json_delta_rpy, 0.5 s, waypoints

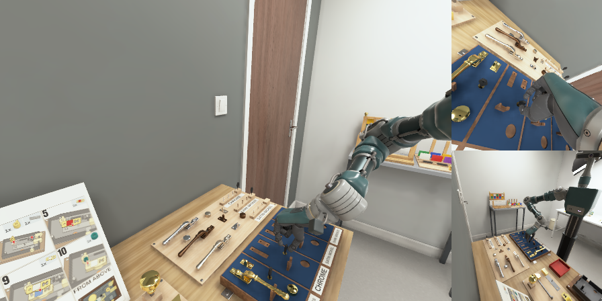R 374 -193 50, 4 -3 -100, 97 -24 5, 5, tips 15 32 124, 16 62 125, 6 43 74, -10 41 66, -22 39 59. Base. Camera 302 313 484, 45 -84 -30, -88 -48 1

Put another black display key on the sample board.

{"arm": {"position": {"x": 43.0, "y": -55.0, "z": 38.6}, "rotation": {"roll": 0.5, "pitch": 0.5, "yaw": -0.5}, "grip": 0.06, "thumb": {"thumb_x": 0.0, "thumb_y": -1.0, "thumb_z": 0.0}, "index": {"index_x": -0.1, "index_y": -0.2, "index_z": 0.0}, "middle": {"middle_x": -0.1, "middle_y": 0.1, "middle_z": 0.0}, "ring": {"ring_x": 0.0, "ring_y": 0.0, "ring_z": 0.2}, "little": {"little_x": 0.2, "little_y": 0.0, "little_z": -0.3}}}
